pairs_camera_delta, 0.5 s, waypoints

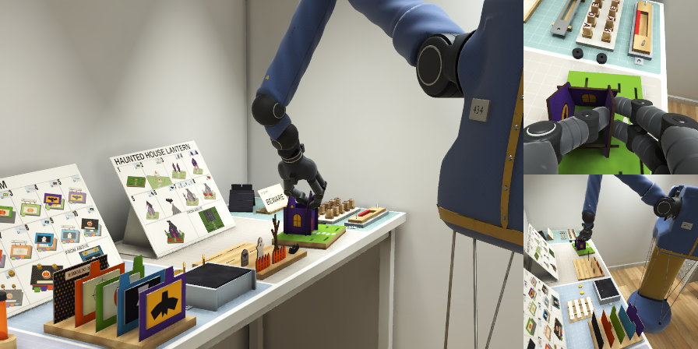R 139 75 2267, 30 67 67, 92 -2 -39, 0, tips 0 -11 176, 15 10 178, -15 9 178. Base. Camera 551, 0 -99 -17

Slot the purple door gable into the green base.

position x=+0 y=+1 z=+1 thumb thumb_x=+0 thumb_y=+12 thumb_z=-5 index index_x=+0 index_y=-8 index_z=-3 middle middle_x=+0 middle_y=-10 middle_z=-4 | base forward=+0 left=+0 turn_left=+0.0
